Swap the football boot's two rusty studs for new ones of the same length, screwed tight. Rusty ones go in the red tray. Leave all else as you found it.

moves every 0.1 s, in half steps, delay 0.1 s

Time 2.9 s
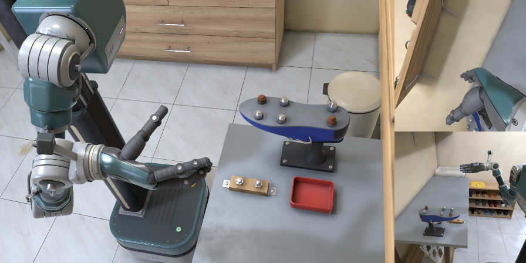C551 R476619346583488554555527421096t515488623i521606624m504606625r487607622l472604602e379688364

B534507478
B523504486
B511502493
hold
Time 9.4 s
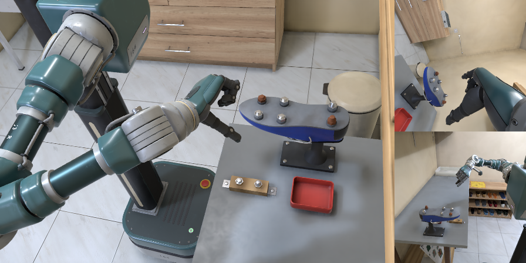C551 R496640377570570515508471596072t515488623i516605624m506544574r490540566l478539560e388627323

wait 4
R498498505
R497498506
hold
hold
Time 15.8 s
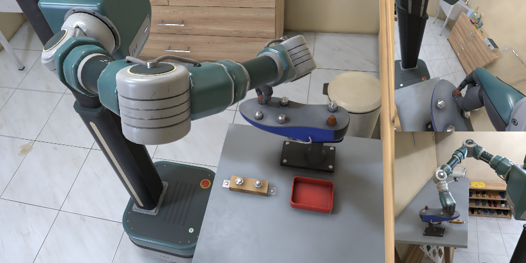C551 R513671412500600501466500594003t516534624i515561626m506544567r490540559l479540554e470589341

Rt500499500i500499500m500500502r500500502l500500501
R496498502498502501500i500501500m500500502r500500502
Rt500498500i500501500
R496500502t500498500i500501499
Rt501497500i500502499l501500500
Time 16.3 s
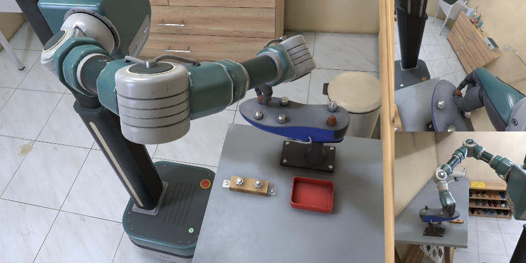C551 R513671412500600500467500594007t515532624i515563627m506544569r490540561l478540555e470589342

R499500503500502500500t500494500i500506499m500500502r500500502l500500502
Ri500506499m500499503r500501503l501499503
Ri500504500m500499504r500501504
R499498503500502500500i499500500l501499502
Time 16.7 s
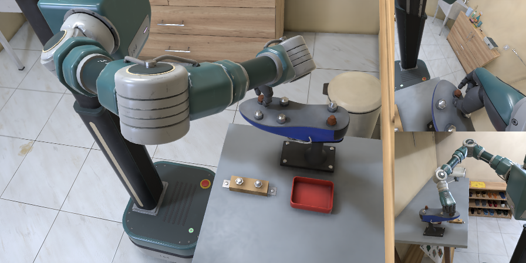C551 R513671412500600500468500595015t515526624i515569625m506543571r490540563l479539557e469589341

R499498503500508500500i500499500m500500502r500500502l500500502
R496500502500518500500m500501502
R496500502500518500500t500500501i500499500
hold
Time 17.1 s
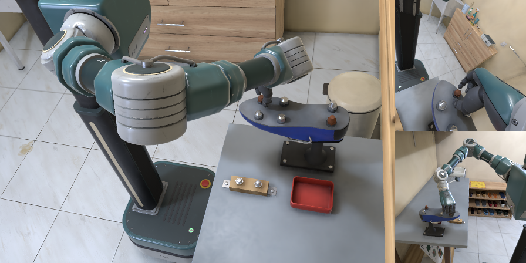C551 R513671412499600500475500597015t515526624i515569625m506543574r490540565l479539559e468588341

R499498503500504500500
hold
hold
R498502505499496498500
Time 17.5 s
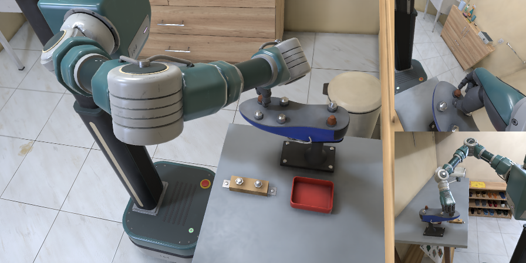C551 R513671412499600500478500598015t515526625i515568625m506544574r490540566l479539559e468587340

R499502507499494498500
hold
hold
hold
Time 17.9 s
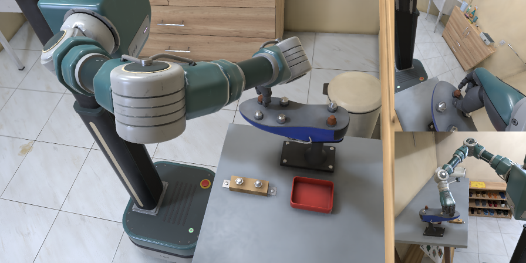C551 R513671412500600500475500597015t515526625i515568625m506544574r490540566l479539559e468588341

R498500501t500504500i500497500
R499500503500498500500t500506500i500495500
R499500503t500506500i500495500
Rt500505500i501494500
Rt500505500i501494500
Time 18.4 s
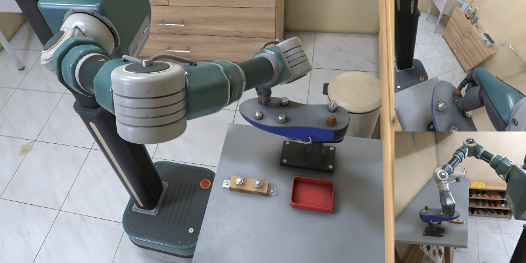C551 R513671412500600500474500597008t515531625i515564626m506544574r490540566l479539559e469588341

R499498503500496500500t500500499i501494500
R497498504500488500500t500507498i500494498
R496498500500482500500t502519493i503483493m500500497r500500498l500501498
Rt503530488i505474487r500500497l501500497
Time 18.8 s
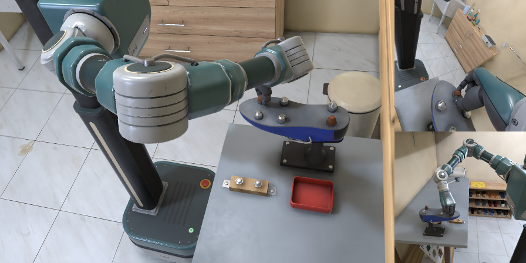C551 R513671412500600500470500595006t515531625i515561626m506544574r490540565l479539559e469588342

R496498500500494500500t503532486i505471486m500500497
Rt503530487i506471486m500500497r500500497l501501498
R496498502m500500497r500500497l500500498
Rm500500497l500500498
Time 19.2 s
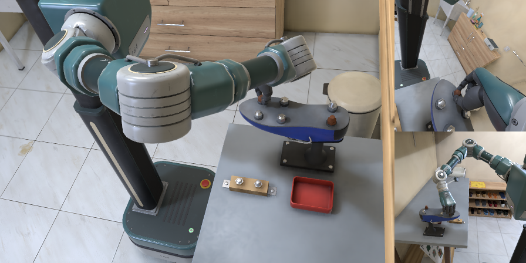C551 R513671412500600501466500594003t516534624i515560625m507544570r491540562l479540556e470589342

Ri506471486m500500497r500500497l500500498
hold
Rt501516495i503485495m500500499r500500499
Rt500499500i500499500m500500502r500500501l500500501
R496498502500502500500i500501500m500500502
Rt500498500i499501500
Rt500499500i500501500
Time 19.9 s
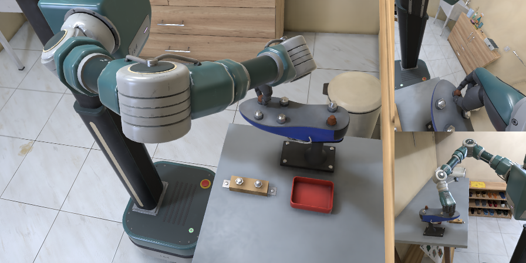C551 R513671412500600501466499594006t515532625i515562626m507544569r491540560l479540554e470589342

Rt500498500i500502500
R499500503500502500500t500494500i500506499m500500502r500500502l500500502
Rt500495500m500499503r499501503l500499503
Ri500503500m500499504r499500504l500499504
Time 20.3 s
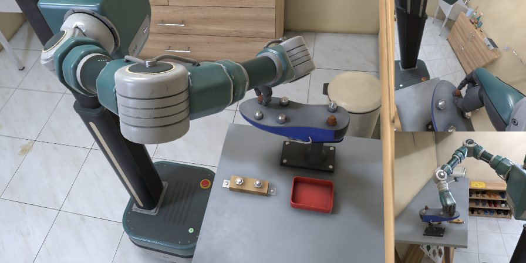C551 R513671412500600501467499594012t515528624i515566625m507544570r491540561l479540555e469589342

R499498503499502498500
R499498503499508498500m499500502r500500502
R497498504500518500500r500500502l501500501e488500491
R496500502500520500500
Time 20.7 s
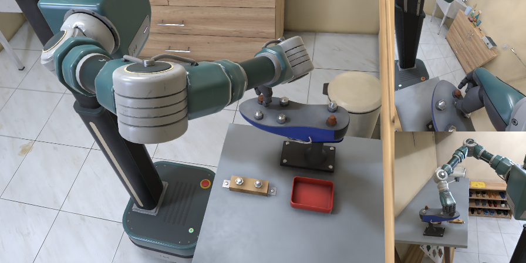C551 R513671412501600500471500596015t515526624i515568626m506543573r490540565l478539559e469588341

R498500501
hold
hold
hold
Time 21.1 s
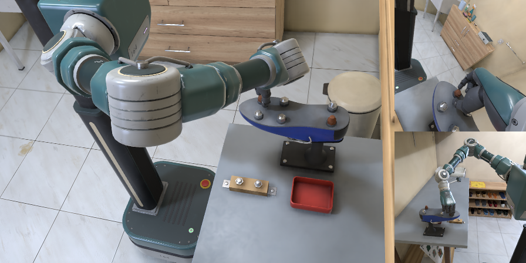C551 R513671412501600501478500597015t515526624i515568626m506543574r490540566l479539559e467588340

R500500504500498500500m500500501
R500500504500494500500
hold
hold
Rt500503500i500497500
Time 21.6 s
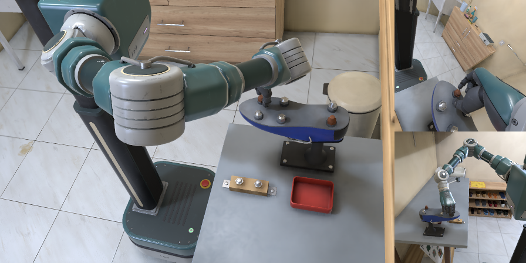C551 R513671412500600501475499597015t515526624i515568626m506543574r490540566l479539559e468588341

Rt500505500i500495500
R497498504498498501500t500505500i500495500
Rt500505500i500494500
R499500503500498500500t500504500i500494500
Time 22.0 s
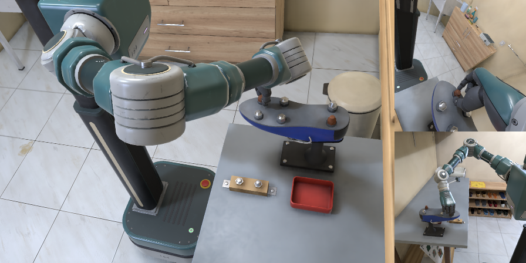C551 R513671412500600500474500597008t515530624i516564626m506543574r490540566l479539559e468588341

R499500503500496500500t499500500i500494500
R499500503500490500500t500506498i501493498
R498500501500484500500t502520493i504480492m500500497r500500498l500501498
R498500501499486498500t503533486i506469484r500500497l500500497
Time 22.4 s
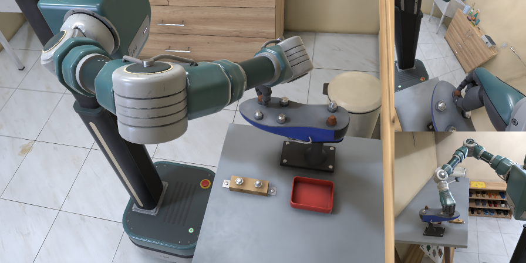C551 R513671412500600500470500595005t515531624i516560626m506543574r490540566l479539559e469588341

Rt504535483i507466481m500500497l501500497
R496498500500498500500t503535484i506465481m500500497r500500497l501500497
Rt503535483m500500497r500500497
Rm500500497l500500498
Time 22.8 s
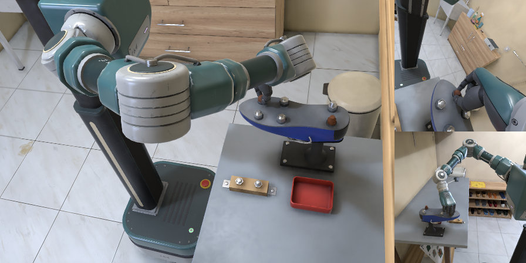C551 R513671412500600501465500594003t516533624i516560625m506544571r490540562l479539556e470589342

Rm500500497r500500497l500500498
hold
Rt501518494i503481493m500500499r500500499
Rt500499500i500499500m500500502r500500501l500500501
Ri500501500m500500502
R497498504500502500500t500498500i500501500
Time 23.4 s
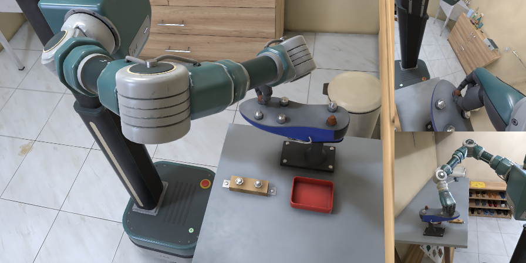C551 R513671412500600501465499594005t516532624i515561626m506544568r490540560l479539554e470589342

Rt500498499i500501499r500500501
Ri500502500
R499500503499502498500t500494500i500506499m500500502r500500502l501500502
Rt500495501l500500503
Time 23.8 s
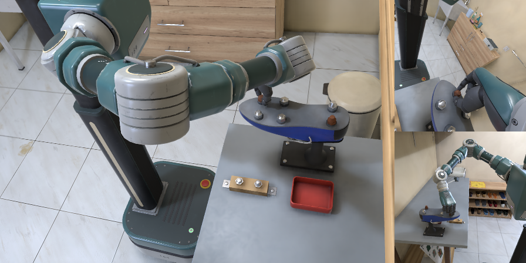C551 R513671412500600501466499594008t516530624i515563626m506544569r490540561l478539555e469589342

R498500501498502501500m500500502r500500502
Rm500500502r500500502l500500503
R499498503500508500500m500500502r500500502
R499498503500518500500m500500502r500500502
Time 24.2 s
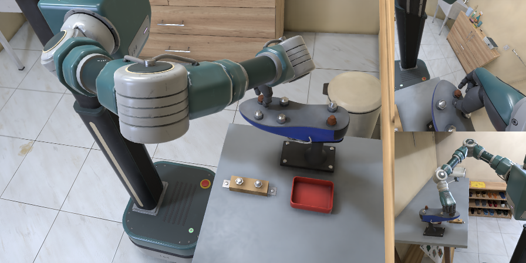C551 R513671412500600500468500595016t515525625i515568625m506544572r490540564l478539558e469588342

R497498504500520500500r500500502
R497500504m500500501
Rt500501500
hold
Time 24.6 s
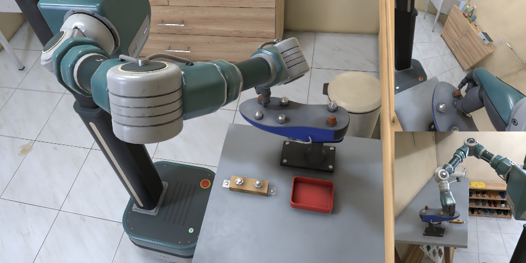C551 R513671412500600500477500597016t515525625i515569625m506544574r490540566l479539559e468587341

hold
R499500503500498500500
R501500502500494500500
hold
hold
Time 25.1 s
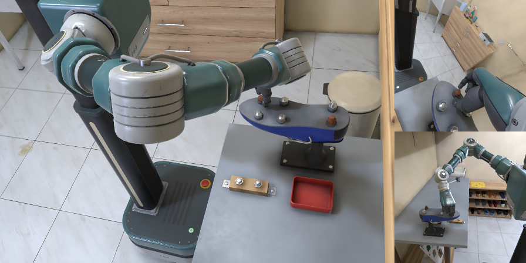C551 R513671412500600501475500597015t515526625i515569625m506544574r490540566l479539559e468587341

R497500504
hold
hold
R499500503t500506500i500497501
hold
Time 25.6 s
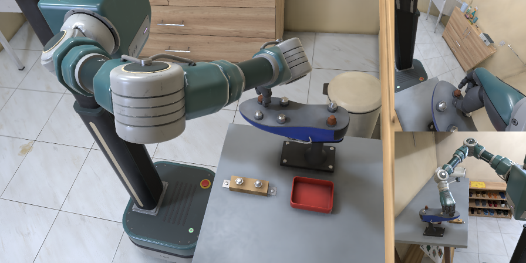C551 R513671412500600501475500597015t516526625i515569625m506544574r490540566l479539559e468588341

R499500503500498500500i500496500
Rt499505500i500493500
Rt499505500i500493500
R499500503499496498500t499500500i500494500e503512496
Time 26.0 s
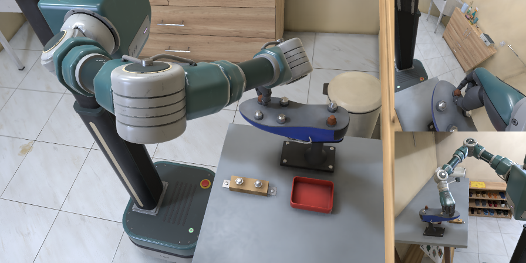C551 R513671412500600501474499597006t515532625i515563626m506544574r490540566l479539559e468588341

R497500504499488498500t500508497i501492497e506512499
R496498502500482500500t502523491i504478491m500500498r500501498l500500498
R498498501500486500500t505536483i507467483m500500497r500500497l501500497
Rt505539480i508464480
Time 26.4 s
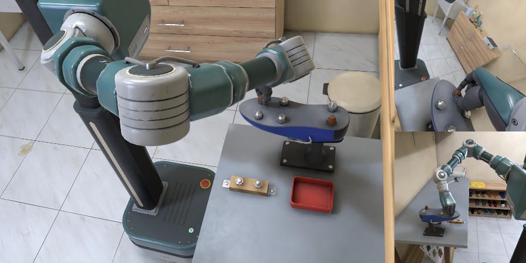C551 R513671412500600501466500594004t516534624i516561626m506544573r490540565l478539558e469589341

Ri508464480m500500497r500500497l501501497
Rm500500497r500500497
R496498502m500500497l500500498
Rm500500497r500500497l500500498
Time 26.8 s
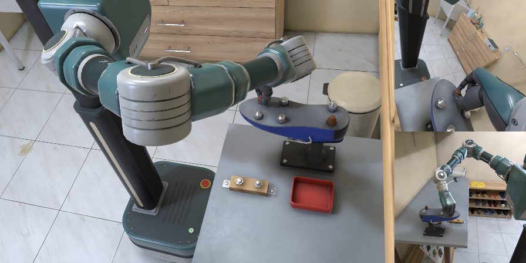C551 R513671412501600501465500594003t516535624i515561625m506544569r491540561l479540555e470589341

Rm500500497l500500498
Rt501520493i503480492m500500499r500500499l500500499
Rt500499500i500499500m500500502r500500502l500500501
R496498502500502500500i500501500m500500502r500500502
Rt500499500i500502500
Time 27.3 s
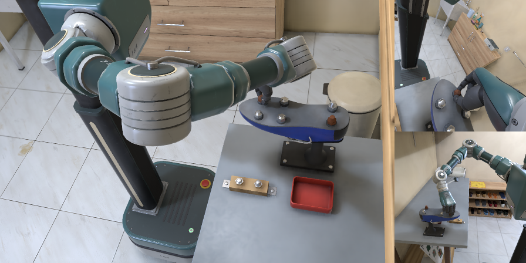C551 R513671412501600501465500594005t516533624i515562626m507544568r491540560l479540554e470589341

Rt501499500
Rt501498500i500502500
R499500503500502500500t500492499i500506499m500500502r500500502l500500502
Rt499494500m500499503
Ri500503500m500499504
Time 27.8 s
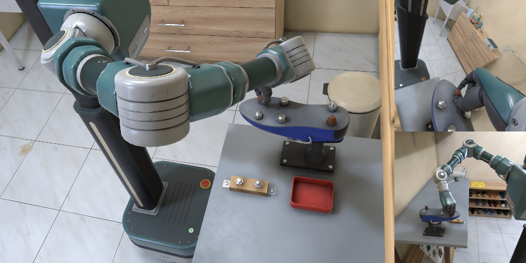C551 R513671412501600501466499594010t516530624i515565626m507544569r491540561l479540555e469589341

R499498503499502498500r500500502l500500502
R499498503499508498500m500500502
R497498504500518500500r500500502l500500502
R496500502500520500500r499500502
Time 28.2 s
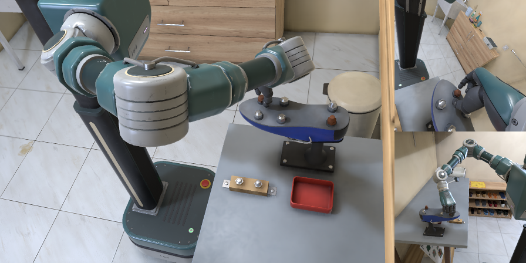C551 R513671412501600501469500595015t516525624i515569626m507543573r491540564l478540557e469589341

Rm500500501l501499502
R499500503l500500501
Rl500499501
hold
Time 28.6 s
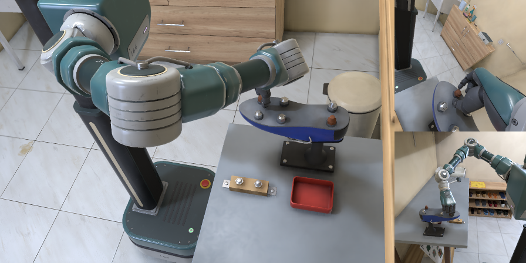C551 R513671412501600501477499597015t516525625i515568626m507543574r490540566l479539559e467588340

hold
R499498503500498500500
R500498504500496500500
hold
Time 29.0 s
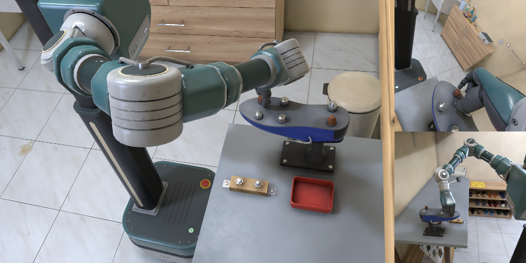C551 R513671412501600501477499597015t516525625i515568626m507543574r490540566l478539560e467588340

hold
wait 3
Rt500505500i500494500
R499500503498498501500
Rt499505500i500494500
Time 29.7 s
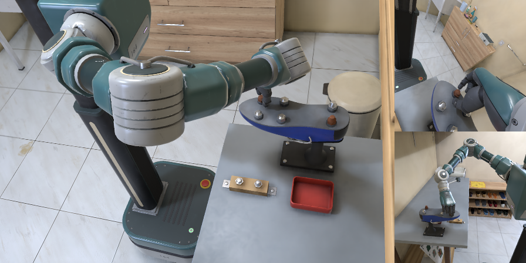C551 R513671412501600501475499597012t516527625i515566626m507543574r490540566l478539560e468588340

R497500504500498500500t499505500i500494500
Ri501494500
R499498503500498500500i500498500
R499500503500490500500t501509497i501490496m500500499r500501499l501500499
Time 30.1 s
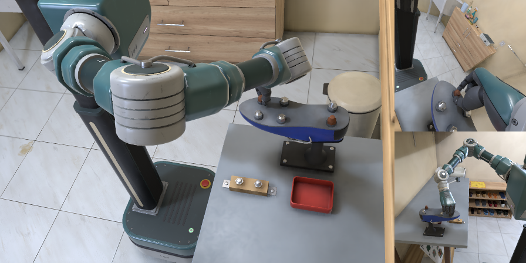C551 R513671412501600501474499597006t515531625i515561626m507543574r490540566l478539560e468588341

R498500501500482500500t502518494i503481493m500500497r500500497l501501497
R498498501499484498500t503524490i505475489
R496498502m500500497r500500497
Rt502523491i505475489m500500497r500500497l501500498
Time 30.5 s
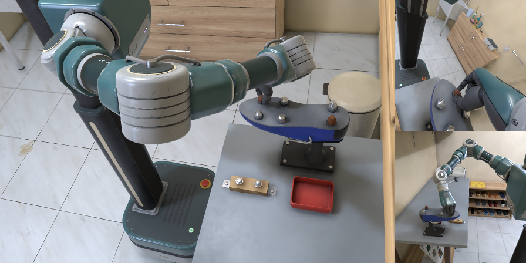C551 R513671412501600501465500594003t516533624i515560626m507543572r490540563l479540557e470589342

Rm500500497l501501498
Rm500500497r500500497l500500498
Rm500500497r500501497l500500498
hold
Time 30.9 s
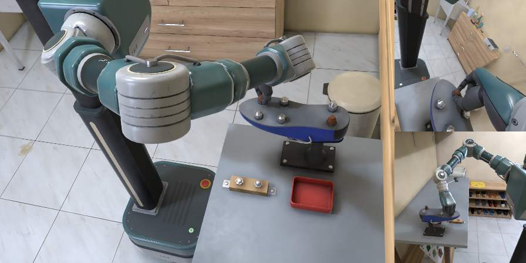C551 R513671412501600501465500594004t516533624i515560626m507544568r490540560l479540555e470589342

Rt500512497i502487496m500500499r500500499
Rt500499500i500499500m500500502r500499502l500500501
Ri500501500m500500502
Rt500499500i500501500
R498498501500502500500t501499500i500502500
Rt501498500i500502500
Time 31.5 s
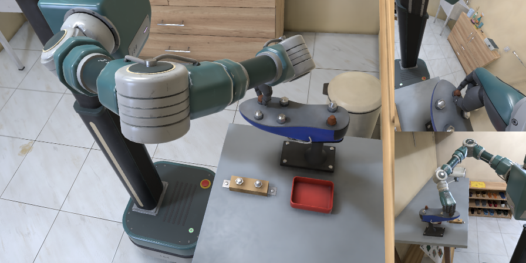C551 R513671412501600501465500594007t515531624i515562626m507544569r490539560l478540555e470588342

R499500503t500494500i500506499m500500502r500500502l501500502
R499500503500502500500t499495500m500499503r500501504l501499502
Rt499497500i500504500m499499503l501499503
Rm499500502r500501503
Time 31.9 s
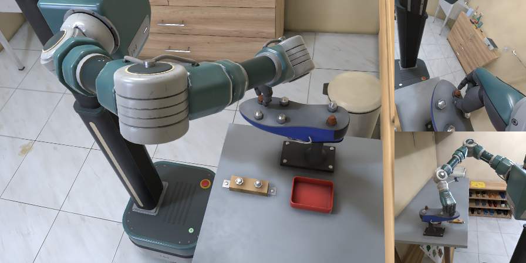C551 R513671412501600501467500594014t516526624i515567625m507543570r490540562l479540556e469588341

R497500504500508500500m499500502r500500502l500500502
R497500504500518500500i500499500
R499498503500520500500m500501502l500500501
R499498503500512500500l500500501
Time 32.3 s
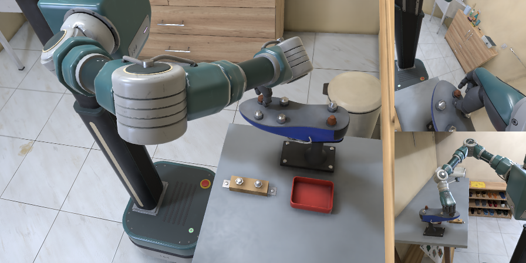C551 R513671412501600501472499596015t515526624i515569626m506543573r490540565l479539559e468588341

hold
hold
hold
R499500503500498500500
R499502503500496500500
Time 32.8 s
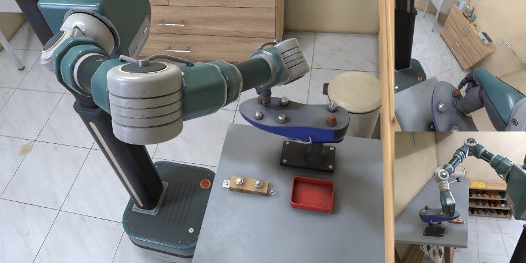C551 R513671412501600501477499597015t515526624i516568626m506544574r490540566l478539559e467587341

R499502503500496500500
hold
hold
Rt500503500i500496500
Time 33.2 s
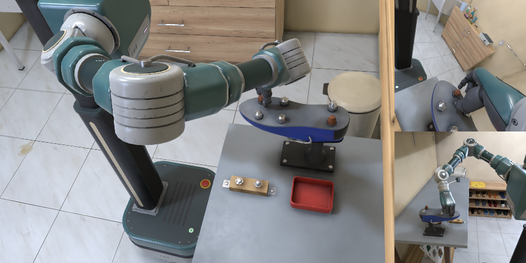C551 R513672412501600501475499597015t515526624i516568626m506544574r490540566l478539559e468588341

R496498502498498501500t500505500i500494500
Rt500505500i500494500
R499500503500498500500t500505500i500493500
Rt499504500i500493500
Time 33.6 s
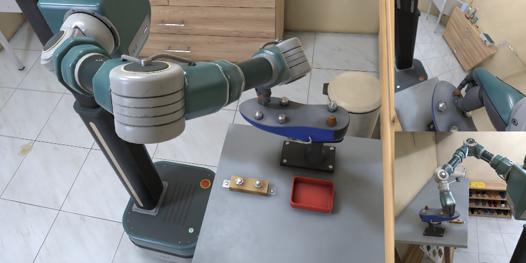C551 R513671412500600501474500597008t515530624i516563626m506544574r490540566l478539559e468587341

R499500503499496498500t500504500i500498499e501510497
R499500503499490498500t501515495i503483494m500500499r500500499l500500499
R498500501500482500500t503530486i506468484m500500497r500500497l501500497
R498498501500484500500t505541477i509458474
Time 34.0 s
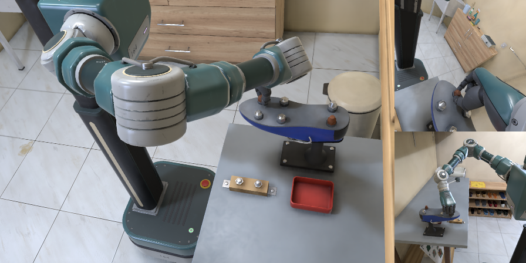C551 R513671412501600501470500595005t516533625i516561626m506544574r490540565l478539559e469589341

R496498502500490500500m500500497r500500497
Ri509458473m500500497r500500497l501501497
Rm500500497
Rm500500497r500500497
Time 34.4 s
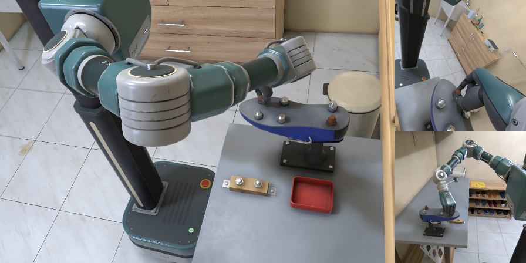C551 R513672412501600501464499593003t516535624i515560626m506544570r490540561l479540555e470590341

Rm500500497r500500497l500500498
hold
Rt501521492i504476490m500500499r500500499
Rt500500501i500499500m500500502r500500502l500500501
Rt500499500i499501500m500500502r500500502
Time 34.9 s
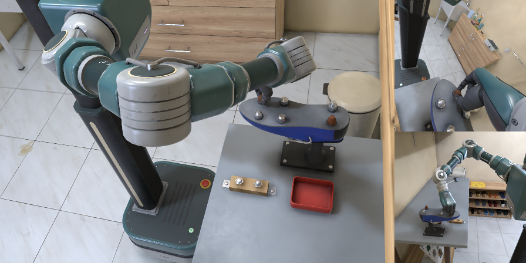C551 R513671412501600501464499593003t517534624i517560626m506544567r491540558l479540553e470590341

R496498500498502501500t499499499i495502499
Rt500500499i498502500
R499500503t500498499i499502499
Rt499494500i499506499m500500502r500500502l500500502
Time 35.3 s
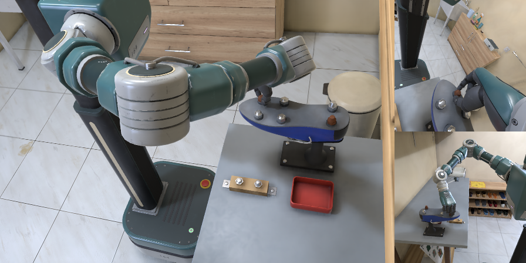C551 R513671412501600501465499594007t517532624i516563626m506544569r491540560l479540554e469589341

R499500503499502498500m500499503r500501504l500500503
Rt499496501i500503500m500499504l500500503
R496498502500502500500r499501503l500500502
R497500504500508500500m500500502r499500502l500500502
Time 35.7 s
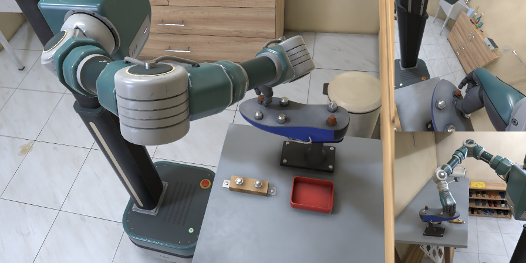C551 R513671412501600501466500594015t516526624i515569625m506544572r491540564l479540557e469589341

R499500503500520500500
R499500503500524500500m500500501
R498498501r500500501l500499501
hold
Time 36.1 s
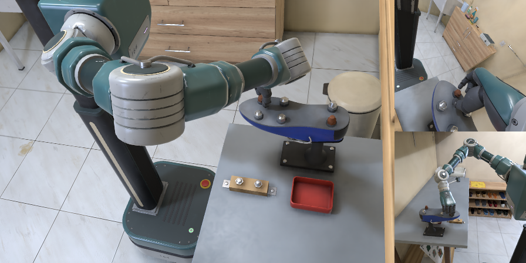C551 R513671412501600501476500597015t515526625i515568625m506543573r490540565l478540559e468588340

hold
hold
R499484503l501500500
R499468503
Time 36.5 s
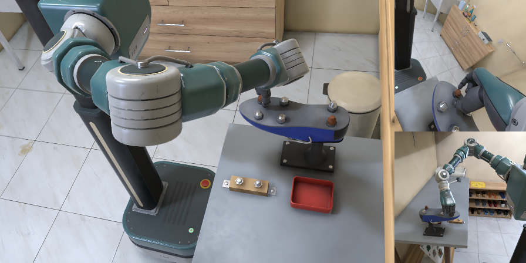C551 R513671412501600501478499598015t515526625i515568625m506543574r490540566l478539559e467587340

R496446502501502497500
R495436498503502496500e470478487
R489422488507504487500e444482469
R482420476512508480500e419492451
